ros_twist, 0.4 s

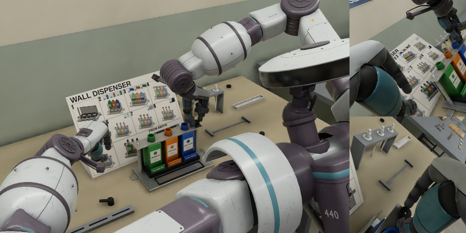R 623 20 959, 0 -1 -100, 33 -94 1, 10, tips 22 38 153, 24 81 155, 8 56 78. L 514 389 1014, 40 -30 -87, -68 54 -50, 4, tips 21 -41 153, 24 -76 155, 8 -54 93. Base. Camera -383 575 1671, 77 -36 -52, -43 -90 -2

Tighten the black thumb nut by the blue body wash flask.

right_twist: {linear: {x: -0.002, y: -0.005, z: -0.003}, angular: {x: 0.01, y: 0.02, z: 1.50}}
right_gripper: {position: 0.013}
right_thumb: {thumb_x: 0.000, thumb_y: -0.005, thumb_z: 0.000}
right_index: {index_x: -0.001, index_y: 0.006, index_z: 0.001}
right_middle: {middle_x: 0.000, middle_y: 0.000, middle_z: 0.000}
left_twist: {linear: {x: 0.000, y: 0.000, z: 0.000}, angular: {x: 0.00, y: 0.00, z: 0.00}}
left_gripper: {position: 0.004}
left_thumb: {thumb_x: 0.000, thumb_y: 0.000, thumb_z: 0.000}
left_index: {index_x: 0.000, index_y: 0.000, index_z: 0.000}
left_middle: {middle_x: 0.000, middle_y: 0.000, middle_z: 0.000}
cmd_vel: {linear: {x: 0.000, y: 0.000}, angular: {z: 0.000}}
